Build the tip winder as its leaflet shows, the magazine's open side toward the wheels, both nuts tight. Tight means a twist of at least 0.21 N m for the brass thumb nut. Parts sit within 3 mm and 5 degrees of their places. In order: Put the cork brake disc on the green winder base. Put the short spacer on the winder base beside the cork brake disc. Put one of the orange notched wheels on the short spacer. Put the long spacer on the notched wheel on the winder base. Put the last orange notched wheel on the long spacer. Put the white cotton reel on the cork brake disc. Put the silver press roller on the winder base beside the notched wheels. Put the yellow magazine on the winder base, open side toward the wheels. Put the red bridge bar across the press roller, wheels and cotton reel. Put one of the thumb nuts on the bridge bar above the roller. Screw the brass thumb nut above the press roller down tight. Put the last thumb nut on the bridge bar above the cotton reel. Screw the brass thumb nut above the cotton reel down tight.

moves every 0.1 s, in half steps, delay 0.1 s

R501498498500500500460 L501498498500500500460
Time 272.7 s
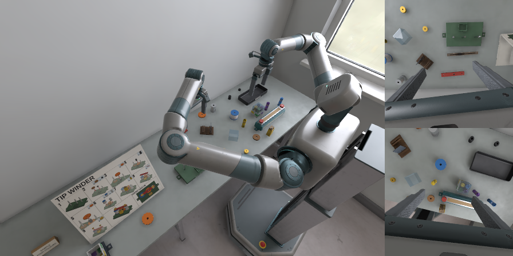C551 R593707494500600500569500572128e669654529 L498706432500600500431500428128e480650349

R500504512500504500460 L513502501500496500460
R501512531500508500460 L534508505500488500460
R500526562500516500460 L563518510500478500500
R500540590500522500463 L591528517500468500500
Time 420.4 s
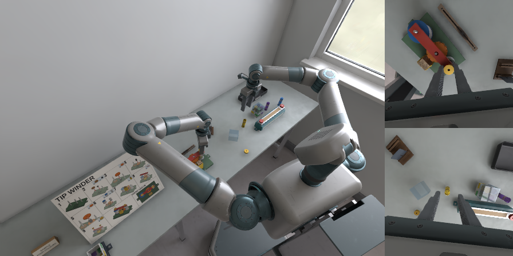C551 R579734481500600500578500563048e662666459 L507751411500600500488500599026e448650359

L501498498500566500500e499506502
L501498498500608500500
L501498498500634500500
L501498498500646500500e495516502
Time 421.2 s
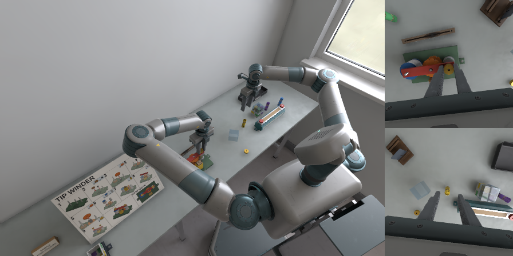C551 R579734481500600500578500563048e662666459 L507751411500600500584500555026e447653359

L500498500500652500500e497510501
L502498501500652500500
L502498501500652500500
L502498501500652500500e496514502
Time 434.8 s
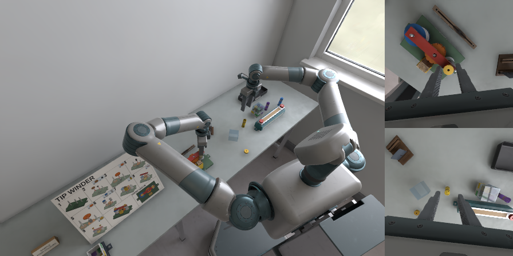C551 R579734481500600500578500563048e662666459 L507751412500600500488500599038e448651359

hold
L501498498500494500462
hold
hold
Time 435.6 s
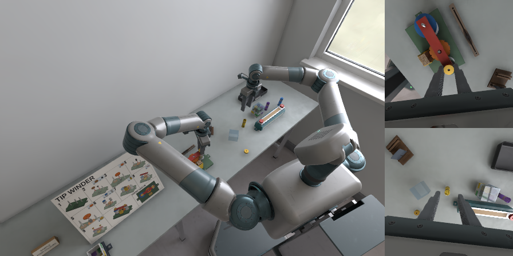C551 R579734481500600500578500563048e662666459 L507751411500600500468500595026e449650359

L501498498500568500500
L501498498500608500500e496514502
L501498498500636500500
L501498498500648500500e498514503
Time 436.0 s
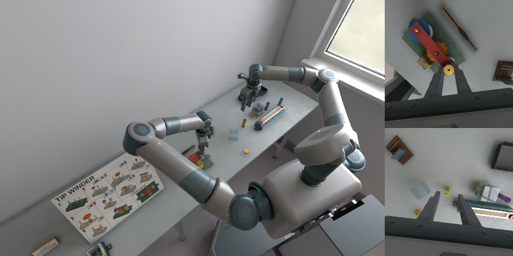C551 R579734481500600500578500563048e662666459 L507751411500600500493500600026e448651359

L501498498500652500500
L501498498500654500500
L500498500500654500500e496516502
L500498500500654500500
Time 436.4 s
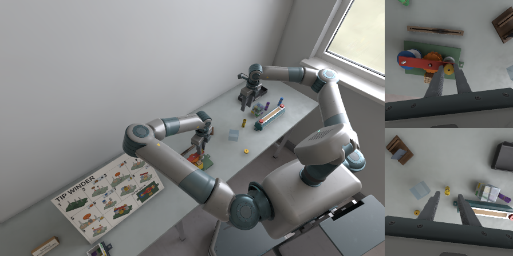C551 R579734481500600500578500563048e662666459 L507751411500600500565500576026e447653359

L500498500500654500500
L500498500500652500500e498516503
L502498501500652500500
L502498501500654500500e500512504
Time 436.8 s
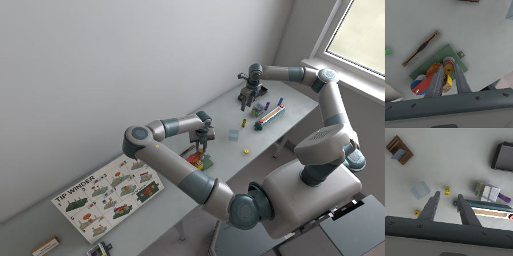C551 R579734481500600500578500563048e662666459 L507751411500600500600500506026e446656359

L502498501500654500500
L503498499500654500500
L503498499500654500500e497510501
L503498499500654500500
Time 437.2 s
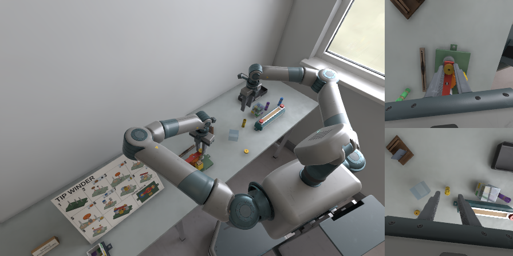C551 R579734481500600500578500563048e662666459 L507751411500600500574500433026e446658359

L503498499500654500500
L503498499500654500500e500514504
L503498499500654500500
L503498499500654500500e502512505
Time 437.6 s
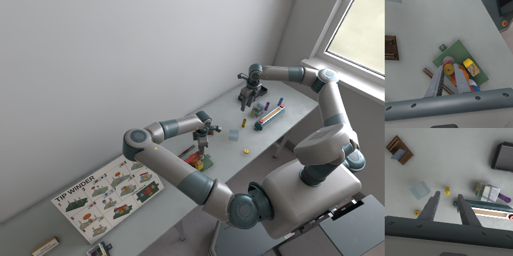C551 R579734481500600500578500563048e662666459 L507751411500600500503500400026e445659358

L503498499500654500500
L503498499500642500500e499508502
L503498499500622500500
L503498499500600500500
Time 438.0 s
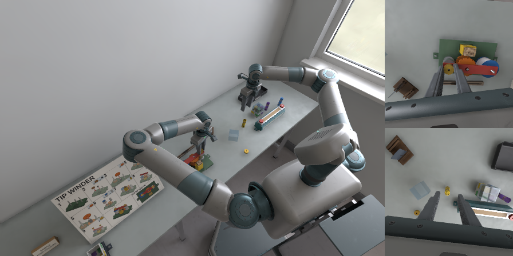C551 R579734481500600500578500563048e662666459 L507751411500600500431500428026e445661358

L503498499500584500500
L501498498500572500500
L501498498500566500500e502502504
L501498498500552500500
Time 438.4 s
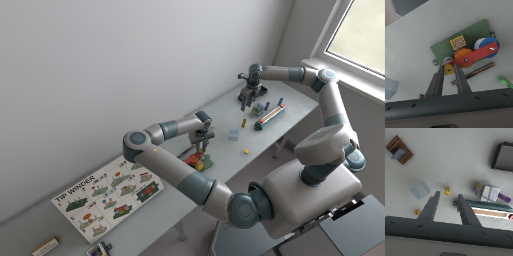C551 R579734481500600500578500563048e662666459 L507751411500600500405500468027e444662358

L502498497500536500500
hold
hold
hold
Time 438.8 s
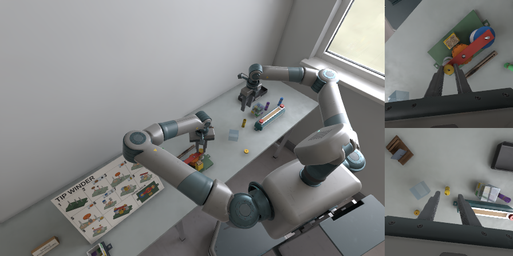C551 R579734481500600500578500563048e662666459 L507751411500600500401500489027e444662358

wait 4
L501500498
hold
hold
L502500497500500500517
hold
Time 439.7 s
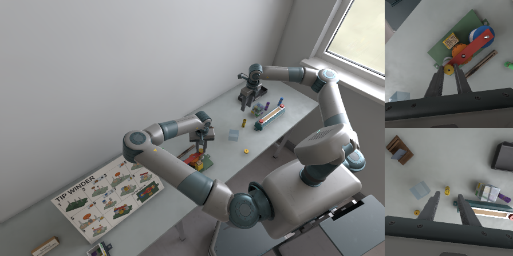C551 R579734481500600500578500563048e662666459 L507751411500600500400500491027e444662358

hold
hold
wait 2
L500498500500466500500
L500498500500436500460
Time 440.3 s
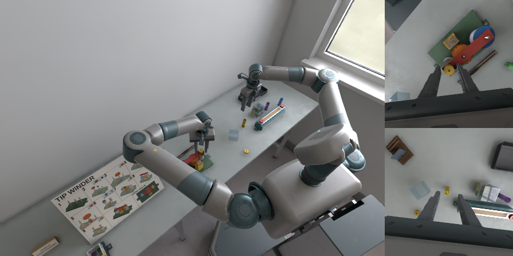C551 R579734481500600500578500563048e662666459 L507752411500600500400500490044e444662358

L501500498500434500460
L501500498500456500460
L503498499500480500490
L503498499500492500490
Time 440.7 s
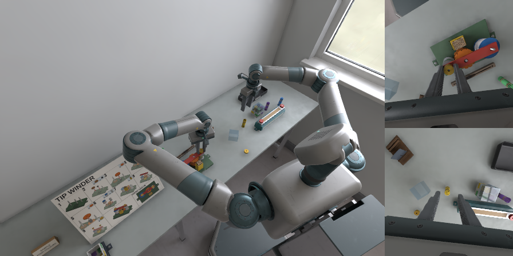C551 R579734481500600500578500563048e662666459 L507752411500600500407500462026e444662358

L503498499500496500490
hold
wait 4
L501498498500508500500
L501498498500514500500
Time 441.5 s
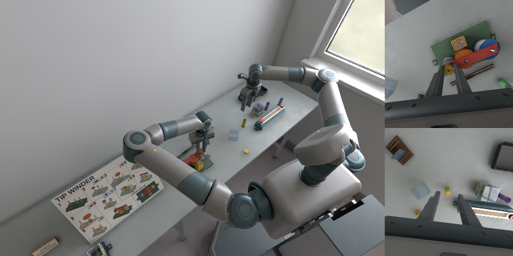C551 R579734481500600500578500563048e662666459 L507752411500600500408500461026e444662358

L501498498500522500500
L503498499500526500500e502498504
L503498499502522501500
hold
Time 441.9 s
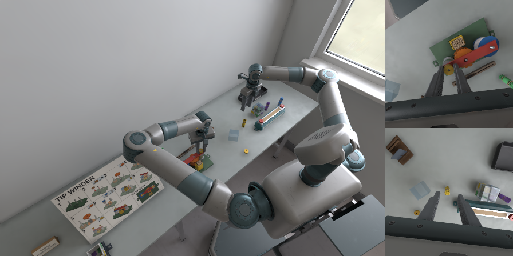C551 R579734481500600500578500563048e662666459 L507752411500600500405500469027e444662358

hold
hold
L503498499500504500500
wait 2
L503498499500504500517
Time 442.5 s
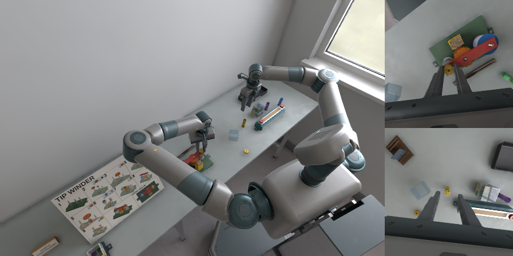C551 R579734481500600500578500563048e662666459 L507752411500600500404500472027e445661358

hold
L501500498500502500500
hold
hold
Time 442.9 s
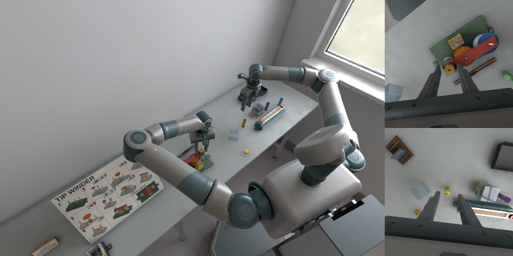C551 R579734481500600500578500563048e662666459 L507752412500600500404500474044e445662359

hold
hold
L502474497
L508452498500498500500
L530428503500494500500
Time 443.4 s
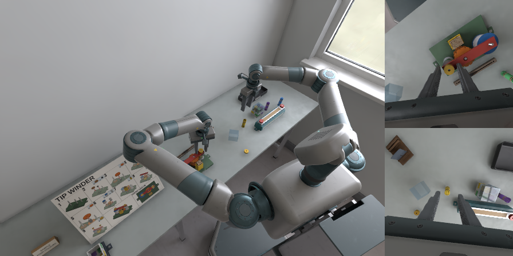C551 R579734481500600500578500563048e662666459 L507751411500600500404500474044e445662358

L560422508500488500500
L595438515500480500500e560452568
L623462521500474500508e579458593
L643484523500470500500e595466609
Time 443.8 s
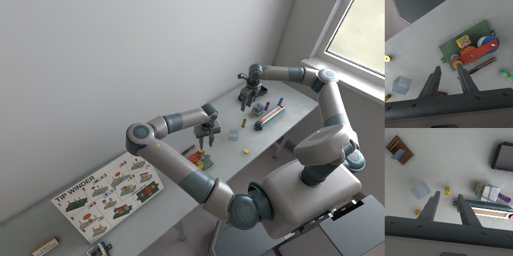C551 R579734480500600500578500563048e662666459 L516740413500600500406500467044e448655362

L651494526500468500500e606476613
L654498525500466500500e614482611
L654498525500466500500e620484605
L655500523501466498500e625488596
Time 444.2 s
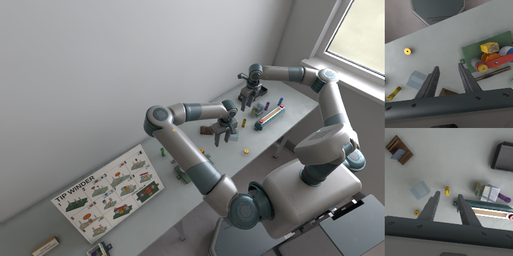C551 R579734481500600500578500563048e662666459 L538739417499600500412499452052e464650378

L655500523501466498500e629490589
L653502522501466498500e631494581
L649508525501468498500e632502575
L629540520501472498500e618524567
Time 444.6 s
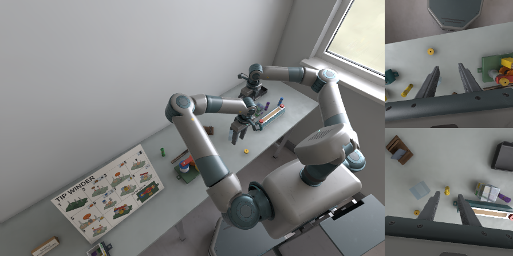C551 R579734481500600500578500563048e662666459 L562739422499600500423499437052e483647393

L602578514501478498500e597550560
L566610510501486498500e566570549
L536622505501492498500
L514612499
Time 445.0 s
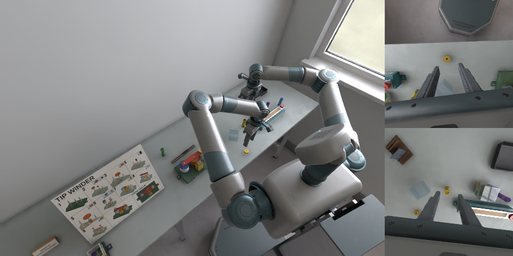C551 R580734481500600500578500563048e662666459 L577751424499600499430499428052e500652403

L506592497
L502560497
hold
hold
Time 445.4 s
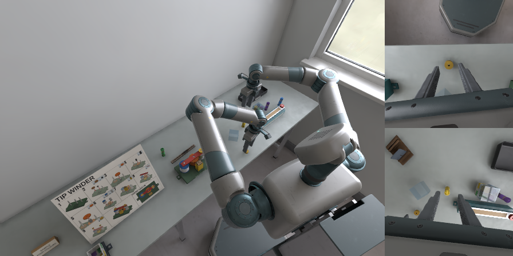C551 R579734481500600500578500563048e662666459 L579765424500600499431499428052e503662406

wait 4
L498498499
L497498498
hold
L497498498
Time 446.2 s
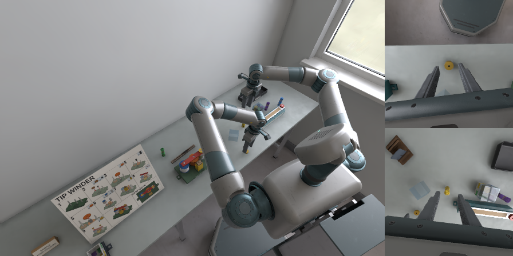C551 R580734481500600500578500563048e662666459 L579766424500600500431500428052e503663407

hold
hold
L499518497
L499536497
L500548496
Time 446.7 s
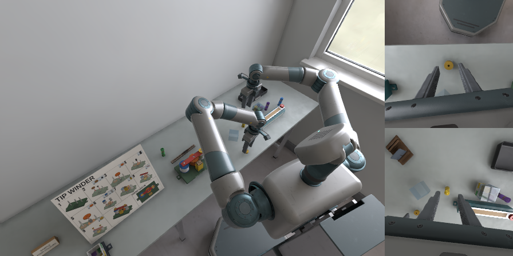C551 R580734481500600500578500563048e662666459 L578767424500600500431500428052e503663407

L500544496
L500530496
L499516497
hold
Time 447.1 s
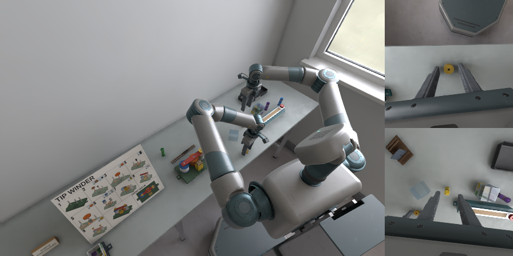C551 R580734481500600500578500563048e662666459 L578773424500600500431499428052e504668408

L499502497500500500468
hold
hold
L499498497
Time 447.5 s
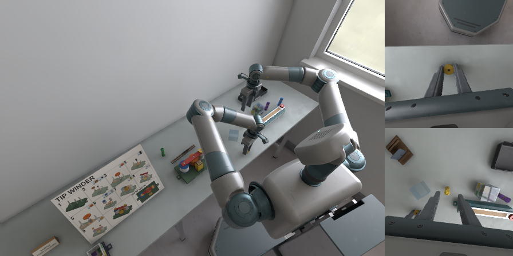C551 R580734481500600500578500563048e662666459 L578774424500600500431499428027e504669408

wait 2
L499476497500500500504
L499450497
L498414499e487440486
L499386497
L498364496501498498500
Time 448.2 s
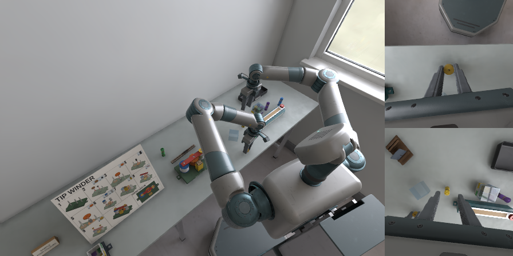C551 R580734481500600500578500563048e662666459 L578768424500600499431499428027e503665407

L490356494500496500500
L468366487500484500500
L446386478500474500500
L421424469500462500500e427442447
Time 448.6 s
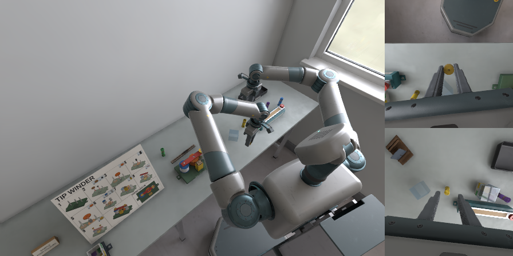C551 R580734481500600500578500563048e662666459 L577748424500600500433500426027e500652403

L406458463500454500500e417458444
L396482460500450500500
L394494461500448500500
L394496461499448502500
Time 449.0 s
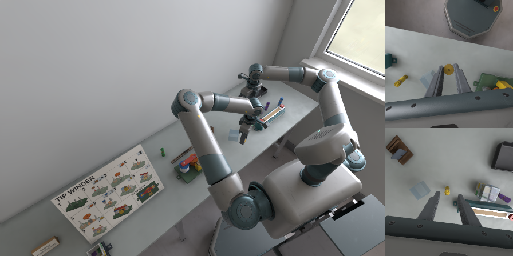C551 R579734481500600500578500563048e662666459 L565739419500600500450500413027e488644394

L392498460499448502500
L393498458499448502500e413492430
L393500458500448500500e414492424
L393498458500448500500
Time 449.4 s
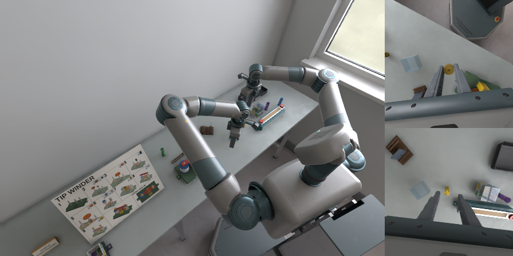C551 R579734481500600500578500563048e662666459 L548739414500600500475500403027e474642384

L392498460500448500500
L394498461500448500500
L394498461499446502500e423506413
L394498461499446502500e428504409
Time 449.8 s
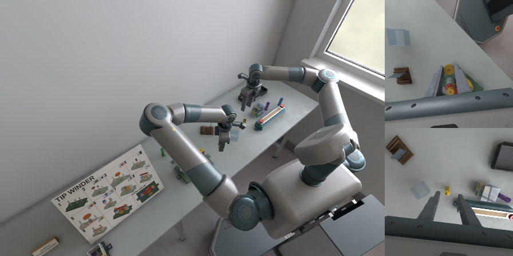C551 R579734481500600500578500563048e662666459 L532739408500600500503500400027e461641371

L395498459499448502500e431508406
L395498459500448500500e434510401
L395498459500448500500
L395500459500448500500
